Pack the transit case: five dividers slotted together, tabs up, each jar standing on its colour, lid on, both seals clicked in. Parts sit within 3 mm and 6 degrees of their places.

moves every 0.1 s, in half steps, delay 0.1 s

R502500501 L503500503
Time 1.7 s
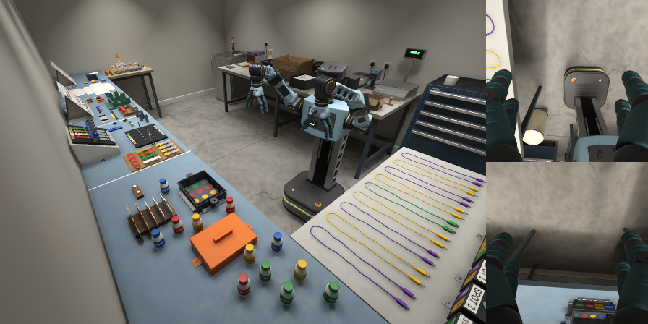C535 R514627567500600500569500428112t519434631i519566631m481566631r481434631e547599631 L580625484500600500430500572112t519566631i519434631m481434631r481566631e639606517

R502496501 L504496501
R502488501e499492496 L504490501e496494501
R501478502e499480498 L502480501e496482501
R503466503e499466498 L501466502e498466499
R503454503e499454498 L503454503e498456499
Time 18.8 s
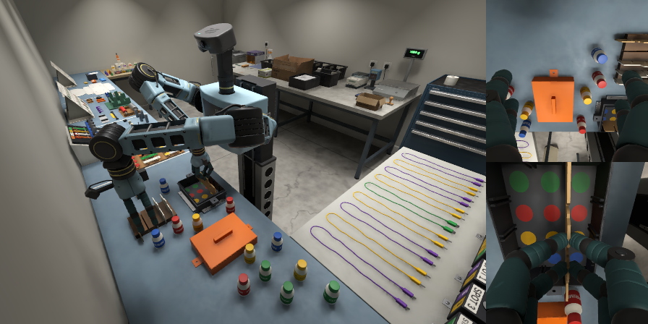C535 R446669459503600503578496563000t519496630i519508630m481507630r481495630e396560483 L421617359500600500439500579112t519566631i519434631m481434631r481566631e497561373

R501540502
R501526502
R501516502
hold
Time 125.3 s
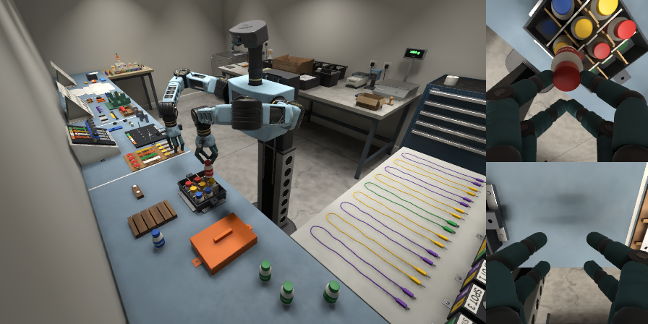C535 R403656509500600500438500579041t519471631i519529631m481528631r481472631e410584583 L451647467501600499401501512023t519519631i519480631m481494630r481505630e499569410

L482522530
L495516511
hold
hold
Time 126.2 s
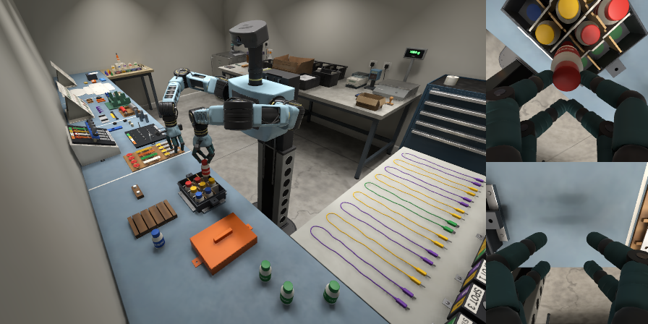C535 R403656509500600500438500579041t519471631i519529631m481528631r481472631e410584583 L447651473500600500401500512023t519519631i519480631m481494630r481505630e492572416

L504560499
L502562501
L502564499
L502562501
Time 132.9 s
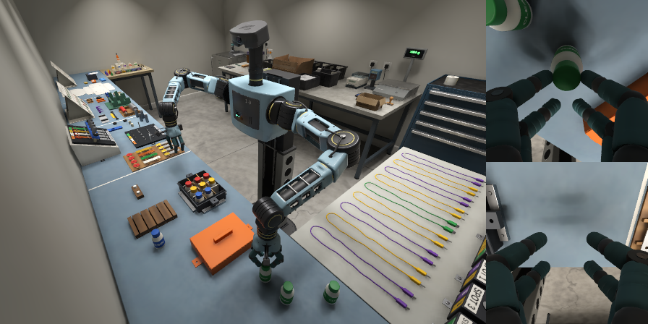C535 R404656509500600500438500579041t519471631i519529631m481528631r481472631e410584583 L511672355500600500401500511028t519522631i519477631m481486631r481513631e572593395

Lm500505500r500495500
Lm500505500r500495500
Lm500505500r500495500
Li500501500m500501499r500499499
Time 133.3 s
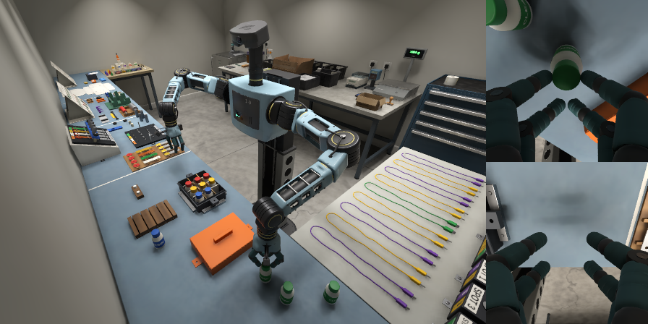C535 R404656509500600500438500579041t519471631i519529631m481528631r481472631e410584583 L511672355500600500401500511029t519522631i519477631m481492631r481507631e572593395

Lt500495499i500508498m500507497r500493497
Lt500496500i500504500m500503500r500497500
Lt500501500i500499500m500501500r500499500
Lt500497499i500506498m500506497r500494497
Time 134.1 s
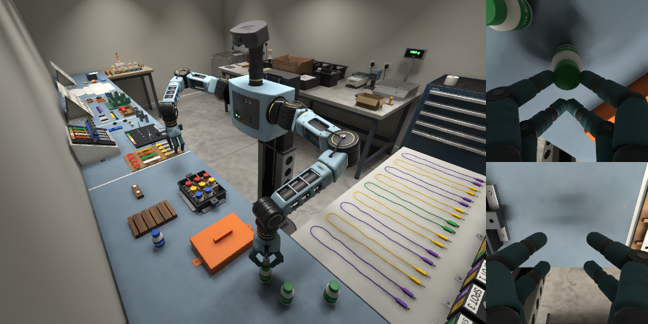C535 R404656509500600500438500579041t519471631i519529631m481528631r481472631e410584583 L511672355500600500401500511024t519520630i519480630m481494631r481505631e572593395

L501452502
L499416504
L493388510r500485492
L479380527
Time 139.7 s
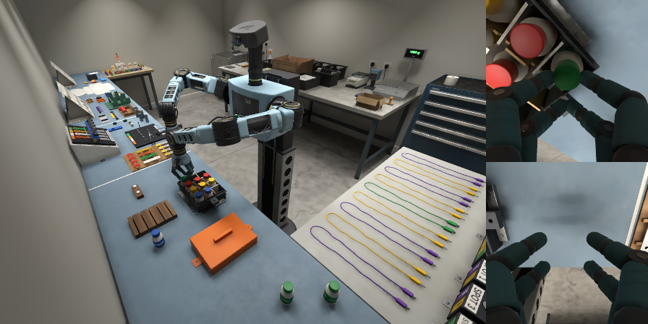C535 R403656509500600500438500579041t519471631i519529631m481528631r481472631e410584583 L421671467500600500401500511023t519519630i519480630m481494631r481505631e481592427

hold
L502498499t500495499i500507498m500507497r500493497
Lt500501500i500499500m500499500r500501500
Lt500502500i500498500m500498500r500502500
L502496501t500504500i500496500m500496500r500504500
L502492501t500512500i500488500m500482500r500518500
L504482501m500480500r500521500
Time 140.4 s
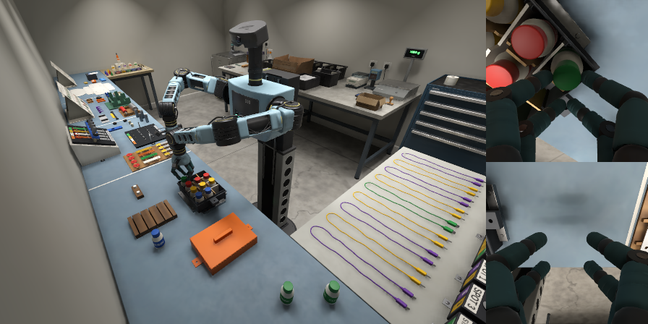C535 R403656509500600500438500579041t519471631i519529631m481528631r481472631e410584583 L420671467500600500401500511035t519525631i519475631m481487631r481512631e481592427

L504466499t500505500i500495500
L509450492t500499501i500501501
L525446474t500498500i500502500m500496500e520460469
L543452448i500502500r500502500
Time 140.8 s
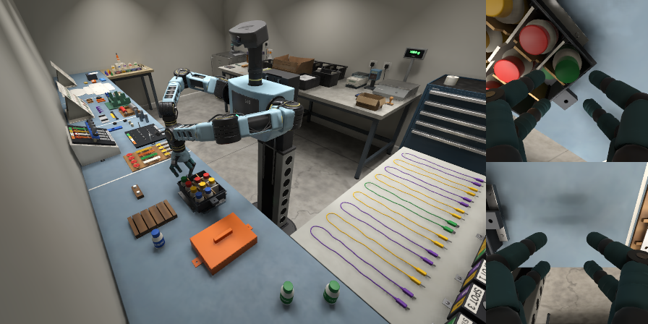C535 R403656509500600500438500579041t519471631i519529631m481528631r481472631e410584583 L421665466500600500401500511044t519530631i519470631m481472631r481528631e483588425

L567468418t500499500
L587482395
L602492381
L608498374
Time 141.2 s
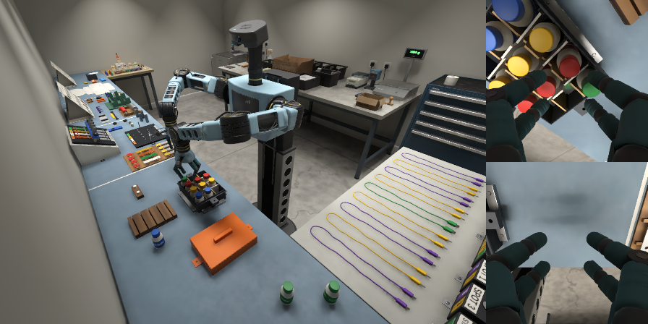C535 R403656509500600500438500579041t519471631i519529631m481528631r481472631e410584583 L433661452499600500401499511042t519529631i519471631m481471631r481529631e494582410

L608498372
L609500370
L609500370e629494433
L609502370e634496445
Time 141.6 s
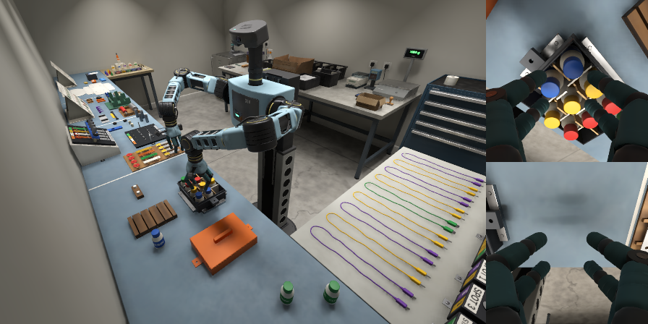C535 R403656509500600500438501579041t519471631i519529631m481528631r481472631e410584583 L448660434499600500401499511042t519529631i519471631m481471631r481529631e509580399

L608500372e641500456
L610500373e640508468
L608500372e641516478
L609502370e637522490
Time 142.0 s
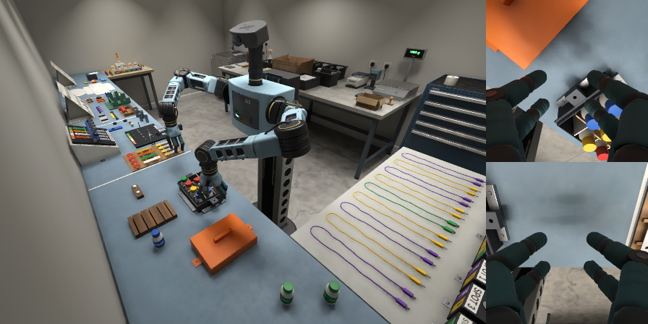C535 R403656509500600500438500579041t519471631i519529631m481528631r481472631e410584583 L465660413499600500401499511042t519529631i519471631m481471631r481529631e531580391

L609502370e627524501
L609502370
L608500372
L608500372
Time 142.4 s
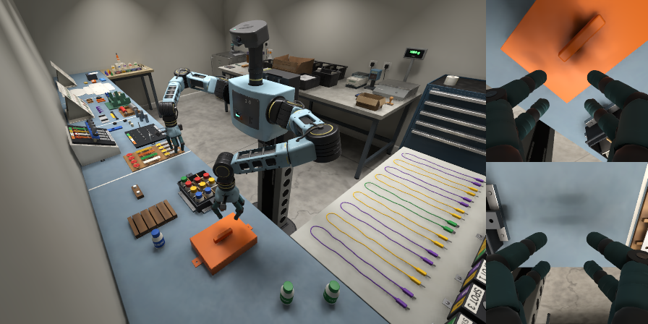C535 R404656509500600500438500579041t519471631i519529631m481528631r481472631e410584583 L484660390499600500401499511042t519529631i519471631m481471631r481529631e558585391

L609500370
L609502370
L609502370
L608502372
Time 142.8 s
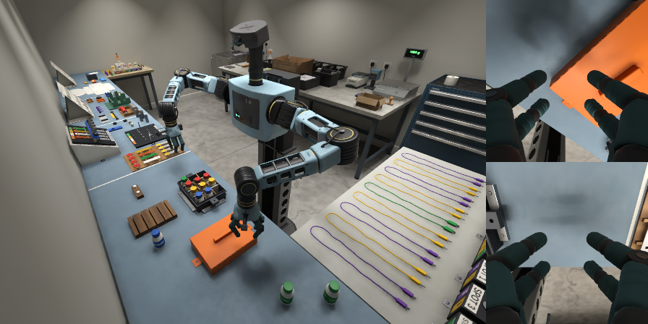C535 R404656509500600500438500579041t519471631i519529631m481528631r481472631e410584583 L500660369499600500401499511042t519529631i519471631m481471631r481529631e571590395

L608500372
L608502372
L604506379
L595516389499502498500
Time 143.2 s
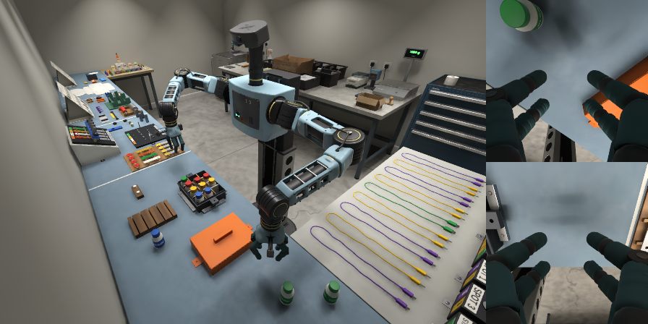C535 R404656509500600500438500579041t519471631i519529631m481528631r481472631e410584583 L517661349499600500401499511042t519529631i519471631m481471631r481529631e575592397

L571524417
L549530444
L525524472498500499500
hold
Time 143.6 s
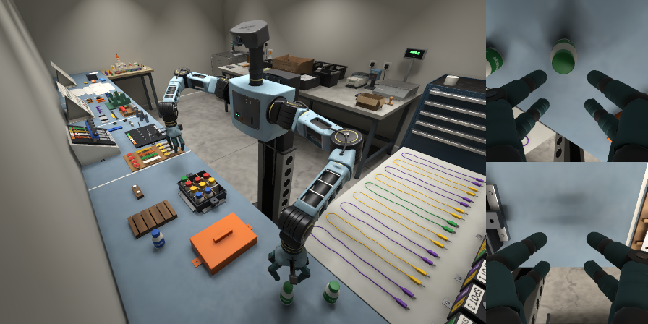C535 R404656508500600500438500579041t519471631i519529631m481528631r481472631e410584583 L526665338500600501401500512042t519529631i519471631m481471631r481529631e573592396

hold
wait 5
L499498504
hold
hold
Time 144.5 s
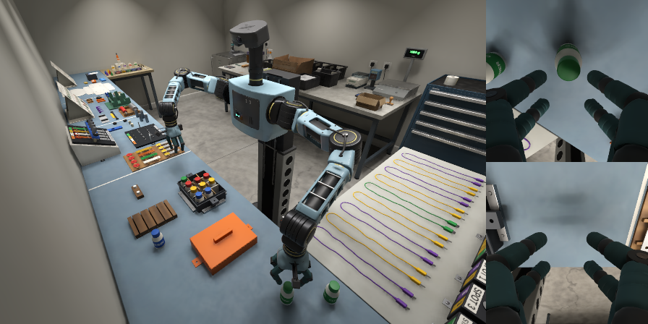C535 R404656509500600500438500579041t519471631i519529631m481528631r481472631e410584583 L527666337500600500401500512042t519529631i519471631m481471631r481529631e573592396

hold
L499514504t500495500i500505500m500505500r500495500
L498530506
L498536506t500495500i500505500m500505500r500495500
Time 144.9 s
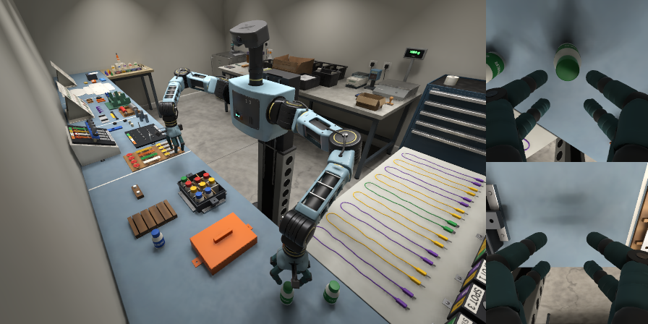C535 R404656509500600500438500579041t519471631i519529631m481528631r481472631e410584583 L527667337500600500401500512037t519526631i519473631m481473631r481527631e573592396

L499530504498500499500t500495500i500505500m500505500r500495500
L501518502t500495500i500505500m500505500r500495500
L501510502t500495500i500505500m500505500r500495500
Lt500497500i500499500m500505500r500495500
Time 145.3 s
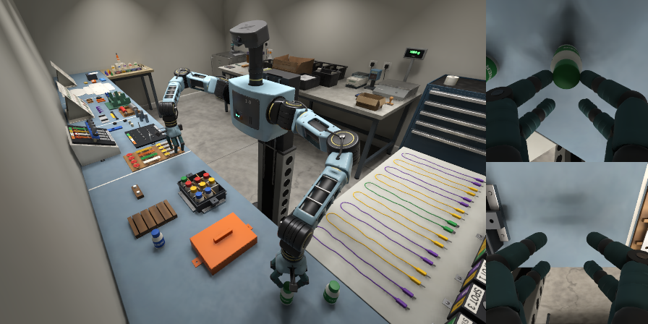C535 R404656508500600500438500579041t519471631i519529631m481528631r481472631e410584583 L526672337500600500401500512026t519520631i519478631m481479631r481521631e571593395

Lt500500499i500499500m500505500r500495500
Lt500501500m500505500r500495500
Lm500505500r500495500
Lm500505500r500495500
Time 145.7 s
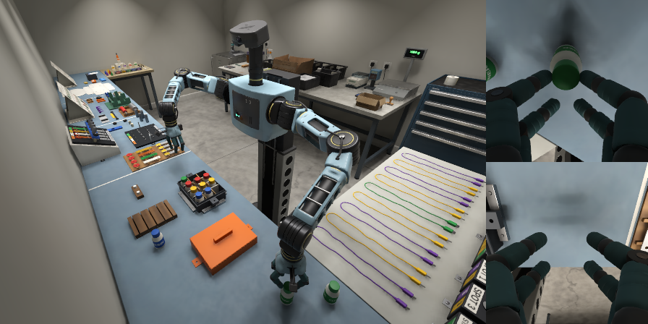C535 R404656509500600500438500579041t519471631i519529631m481528631r481472631e410584583 L526672338500600500401500512028t519521631i519477631m481485631r481515631e571593395

Lm500505500r500495500
Lm500505500r500495500
Lm500505500r500495500
Lm500505500r500495500
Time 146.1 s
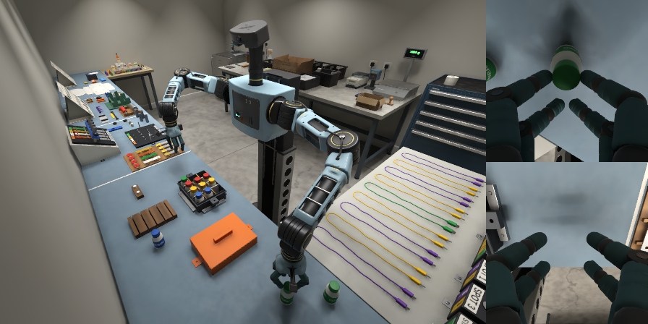C535 R404656509500600500438500579041t519471631i519529631m481528631r481472631e410584583 L526672338500600500401500512028t519521631i519477631m481491631r481509631e571593395

Lt500498500i500501500m500501500r500499500
Lt500494498i500508498m500506497r500494497
Lt500489497i500515496m500512494r500488494
Lt500488496i500518494m500515492r500485492
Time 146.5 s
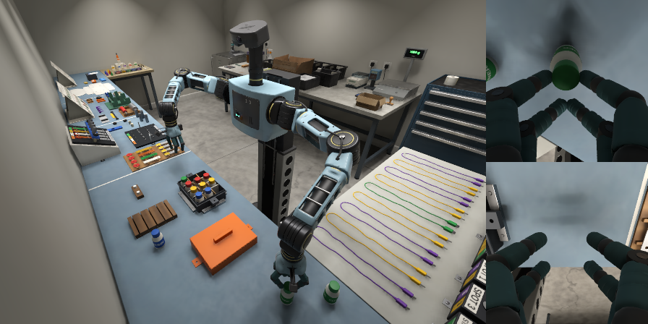C535 R404656509500600500438500579041t519471631i519529631m481528631r481472631e410584583 L526672338500600500401500512024t519519631i519479631m481494630r481506630e571593395

hold
Lm500514493r500486493
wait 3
L501488502
L501472502
L501440502
L499406504
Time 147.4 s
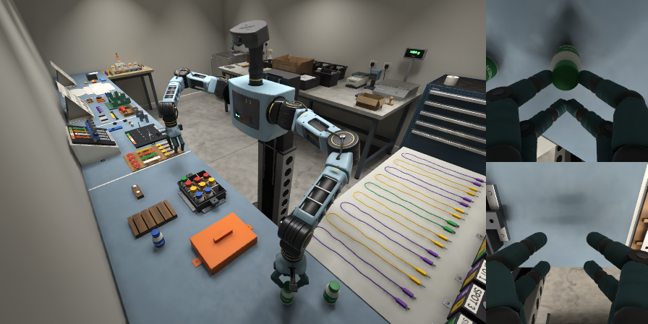C535 R404656508500600500438500579041t519471631i519529631m481528631r481472631e410584583 L526671337500600500401500512023t519518631i519479631m481495630r481506630e572593395

L491384516
L479382535
L459402565
L438432594
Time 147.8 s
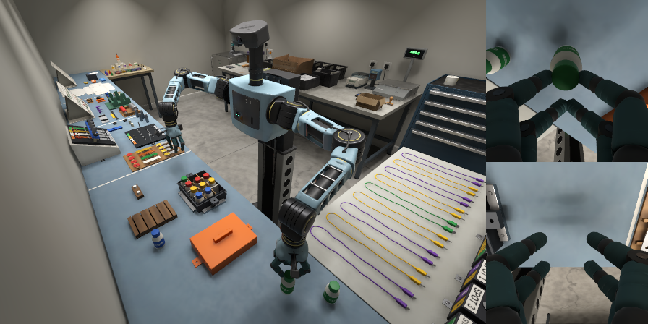C535 R404656508500600500438500579041t519471631i519529631m481528631r481472631e410584583 L525655339500600499401500512023t519518631i519479631m481495630r481506630e576592397

R499500502 L420462618
L409482633
L405492640
L403498644
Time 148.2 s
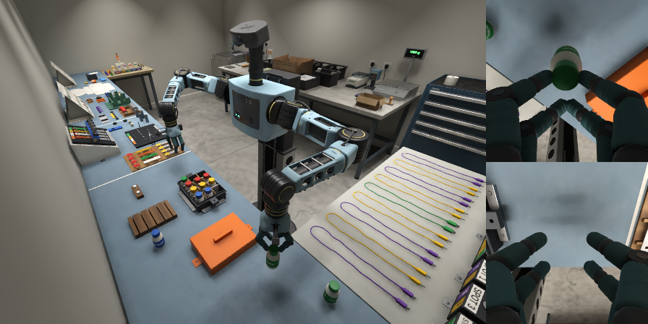C535 R404656508500600500438500579041t519471631i519529631m481528631r481472631e410584583 L512647358500600499401500512023t519518631i519479631m481495630r481506630e577591398

L405500646
Re500502500 L405500646e445476475
L403500646
L403498644
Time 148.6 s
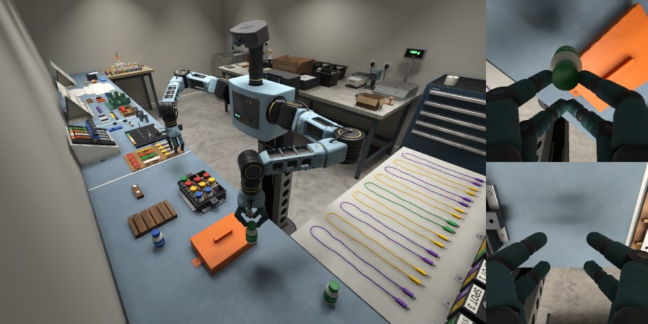C535 R403656508500600500438500579041t519471631i519529631m481528631r481472631e410584583 L496647380500600499401500512023t519518631i519479631m481495630r481506630e570588395

L405500645
L405500646e386464475
L405500646e374462482
L405500646e363464491
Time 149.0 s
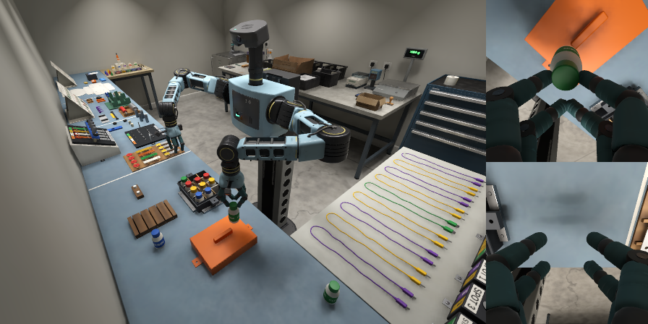C535 R403656508500600500438500579041t519471631i519529631m481528631r481472631e410584583 L483646400500600499401501512023t519518631i519479631m481495630r481506630e558585391

L405500646e350468504
L405500646e346472517
L405500646
L403500644
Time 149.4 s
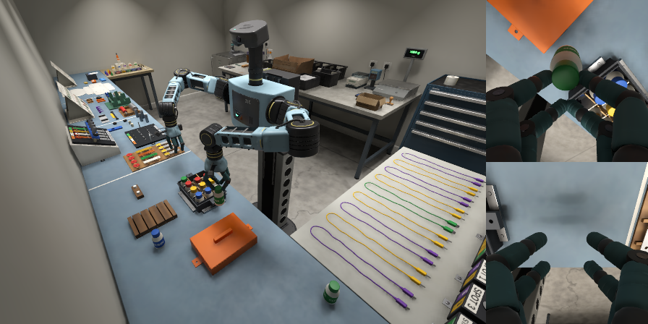C535 R403656509500600500438500579041t519471631i519529631m481528631r481472631e410585583 L465646425500600499401501512023t519518631i519479631m481495630r481506630e529578392

L403500646
L403500646
L405502646
L405500645
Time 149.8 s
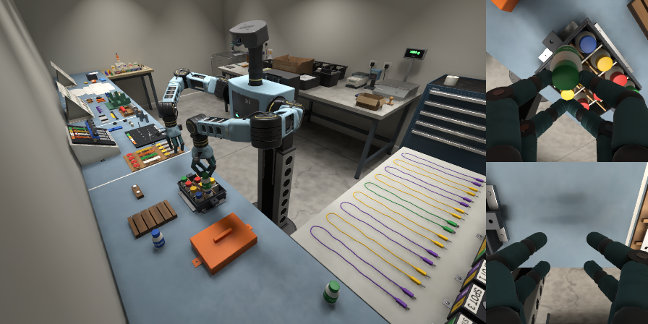C535 R403656509500600500438500579041t519471631i519529631m481528631r481472631e410585583 L451646445501600499401501512023t519518631i519479631m481495630r481506630e510577399

L411502638
L421504626e405506605
L440512601e429510587
L461520565
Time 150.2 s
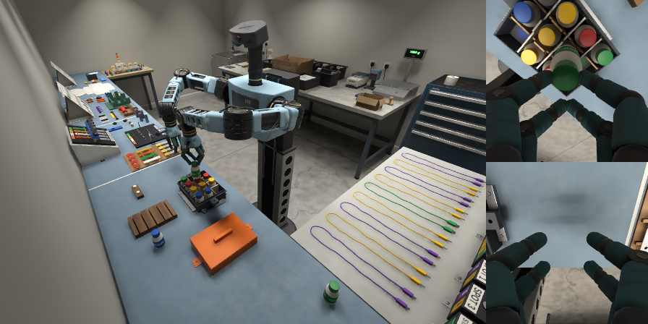C535 R403656509500600500438500579041t519471631i519529631m481528631r481472631e410585583 L434647469501600499401501512023t519518631i519479631m481495630r481506630e488578419

L481522536
L493516515
hold
hold
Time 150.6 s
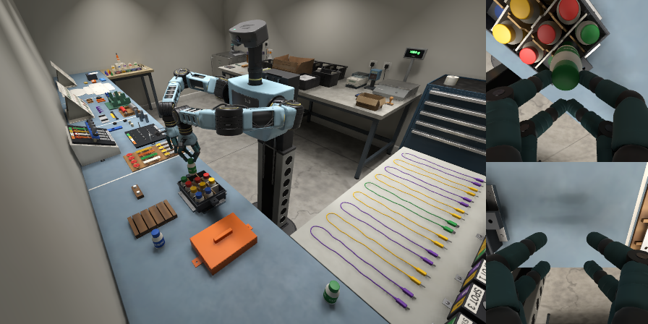C535 R403656509500600500438500579041t519471631i519529631m481528631r481472631e410584583 L430650475500600500401500512023t519518631i519479631m481495630r481506630e485580423

hold
hold
hold
hold
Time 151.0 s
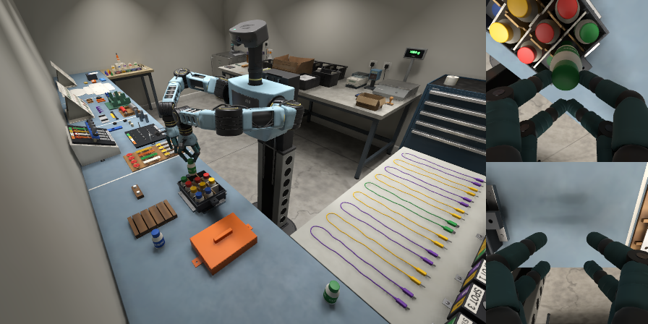C535 R403656509500600500438500579041t519471631i519529631m481528631r481472631e410584583 L430650475500600500401500512023t519518631i519479631m481495630r481506630e485580423

L505498497
L506500495
hold
hold
L504498499t500490497i500518494
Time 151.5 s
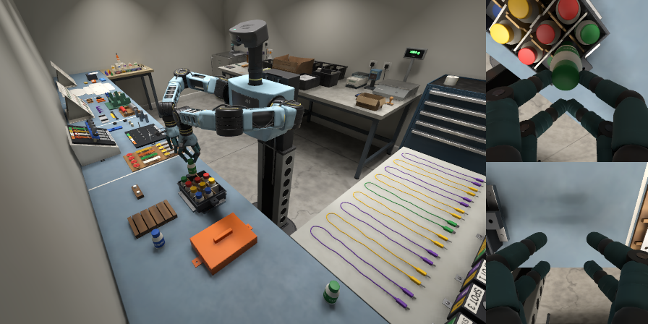C535 R403656509500600500438500579041t519471631i519529631m481528631r481472631e410584583 L430650475500600500401500512023t519518631i519479631m481495630r481506630e485580423

hold
hold
L502506501
L499518502
L499536502
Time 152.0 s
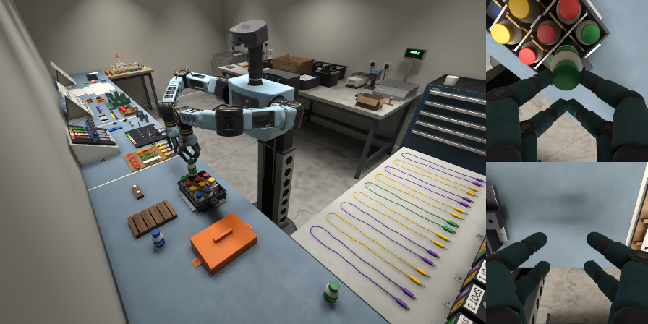C535 R403656509500600500438500579041t519471631i519529631m481528631r481472631e410584583 L431650475500600500401500512023t519518631i519479631m481495630r481506630e485580423

L502548501
L502558501
L504562501
L504562499
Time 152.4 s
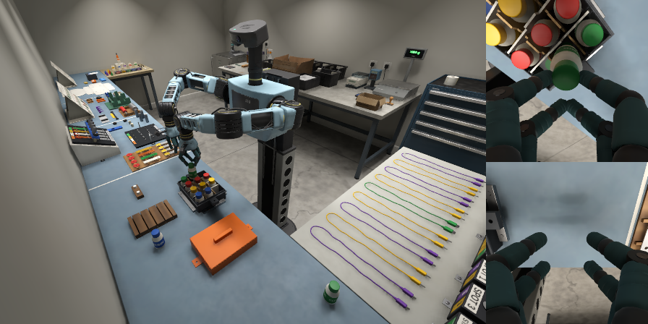C535 R403656509500600500438500579041t519471631i519529631m481528631r481472631e410584583 L430659475500600500401500512023t519518631i519479631m481495630r481506630e484585424

L504560499
L502552499
L502542501
L502526501
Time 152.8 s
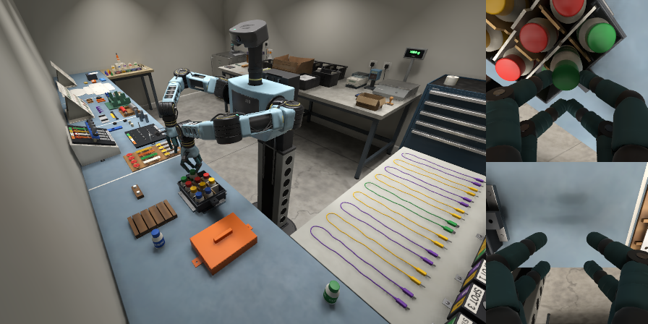C535 R403656509500600500438500579041t519471631i519529631m481528631r481472631e410584583 L430668475500600500401500512023t519518631i519479631m481495630r481506630e483590425

L504516501
hold
hold
L502500499
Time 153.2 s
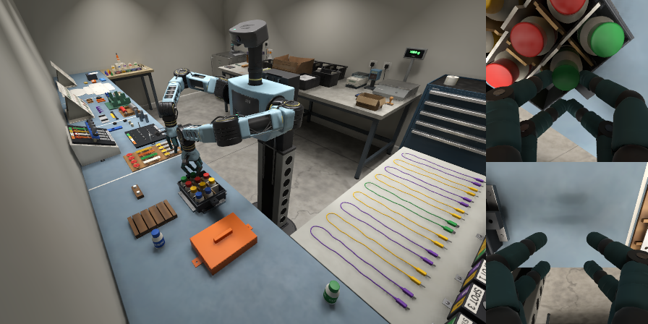C535 R403656509500600500438500579041t519471631i519529631m481528631r481472631e410584583 L430671475500600500401500512023t519518631i519479631m481495630r481506630e482591425

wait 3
L502498499t500492498i500513496m500511495r500489495
Lt500497499i500505498m500504498r500496498
L502496499t500501500i500499500m500499500r500501500
Lt500503500i500497500m500497500r500503500
L504490501t500505500i500495500m500495500r500505500
L504484501t500514499i500486499m500480500r500520500
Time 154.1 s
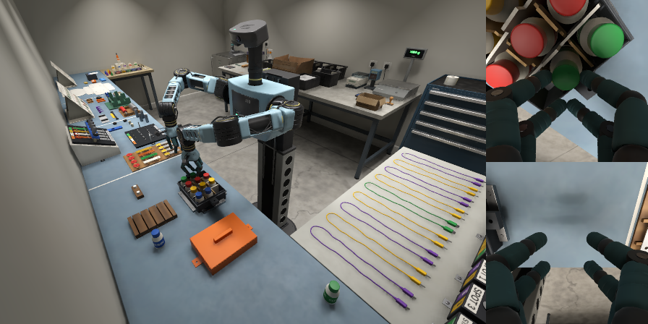C535 R403656509500600500438500579041t519471631i519529631m481528631r481472631e410584583 L430671475500600500401500512030t519522631i519476631m481491630r481509630e483590425

L504464499t500509500i500491500m500480501r500520501
L509450492t500503500i500498500
L527444473i500503500
L552452447
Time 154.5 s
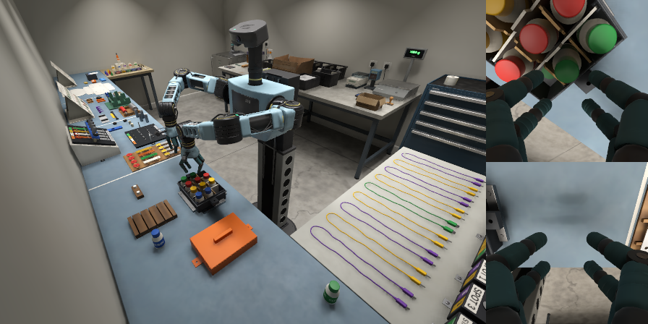C535 R403656509500600500438500579041t519471631i519529631m481528631r481472631e410584583 L431664474500600500401500512044t519529631i519469631m481473631r481527631e484587423

L582470416
L602484393
L616494381
L622498376
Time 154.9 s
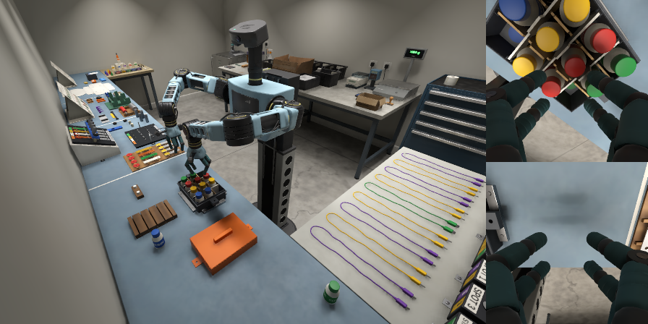C535 R403656509500600500438501579041t519471631i519529631m481528631r481472631e410584583 L443661461499600500401499512042t519529631i519471631m481472631r481528631e493583412

L622498376e641486409
L622500374e654488422
L624500375e664492437
L624500375
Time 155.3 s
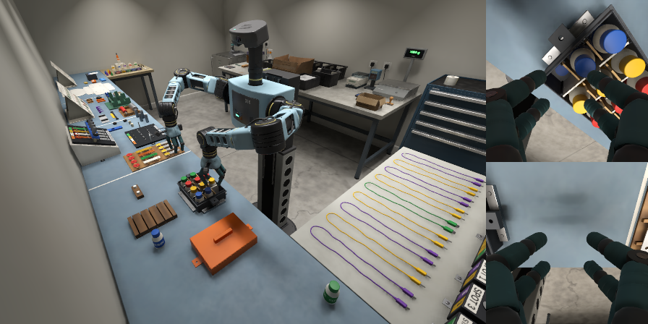C535 R403656509500600500438501579041t519471631i519529631m481528631r481472631e410585583 L464660439499600500401499512042t519529631i519471631m481472631r481528631e521580394

L624500377
L624500377
L622502376
L622502376
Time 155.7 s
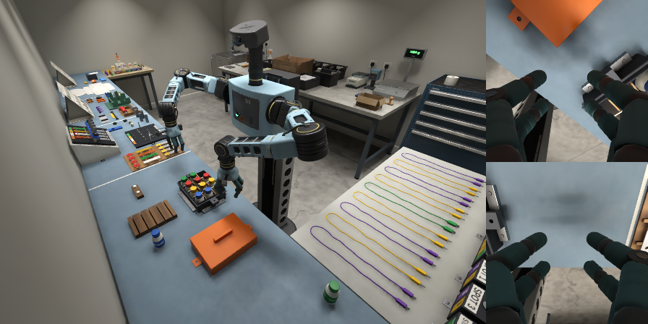C535 R403656509500600500438500579041t519471631i519529631m481528631r481472631e410585583 L483660419499600500401499512042t519529631i519471631m481472631r481528631e552584390

L622502376
L622502374
L622500374
L622500374
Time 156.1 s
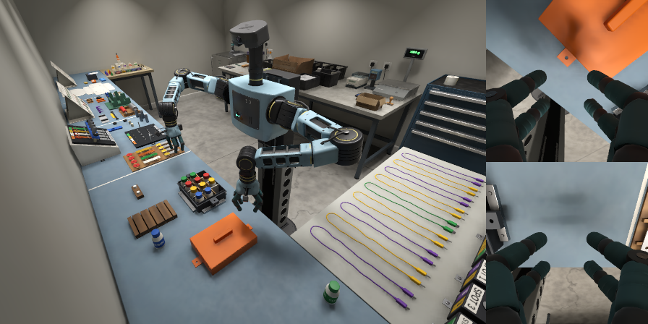C535 R404656509500600500438500579041t519471631i519529631m481528631r481472631e410585583 L502660398499600500401499512042t519529631i519471631m481472631r481528631e579593399

L624502375
L624502375
L625502373
L625500373e534518538
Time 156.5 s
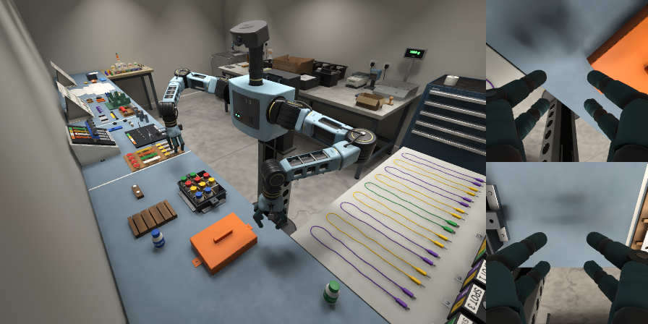C535 R403656509500600500438500579041t519471631i519529631m481528631r481472631e410585583 L521660378499600500401499512042t519529631i519471631m481472631r481528631e591599410

L623500373e521514525
L622500374e510510514
L624500375e500500500
L622502376e491494489
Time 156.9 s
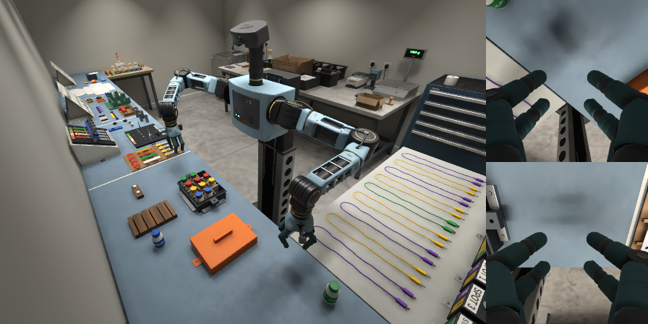C535 R403656508500600500438500579041t519471631i519529631m481528631r481472631e410585583 L538660361499600501401499512042t519529631i519471631m481472631r481528631e594600413

L616506381e480492477
L606514393
L582524418
L556530446
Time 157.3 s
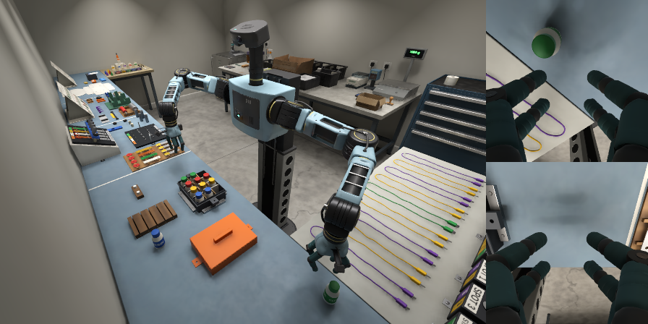C535 R404656508500600500438500579041t519471631i519529631m481528631r481472631e410585583 L556662342499600501401499512042t519529631i519471631m481472631r481528631e592599410

L530524471
hold
L505504497498498499500
hold
